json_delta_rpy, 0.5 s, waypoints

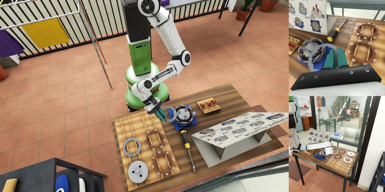R 734 -66 98, 68 40 -61, 51 -86 0, 14. Base. Camera 1072 -222 884, -55 10 -83, 28 96 -7

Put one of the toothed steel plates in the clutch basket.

{"arm": {"position": {"x": 22.2, "y": 99.7, "z": -1.2}, "rotation": {"roll": -0.1, "pitch": 0.3, "yaw": 13.8}, "grip": 0.11}, "base": {"forward": 0.0, "left": -0.1, "turn_left": 0.0}}
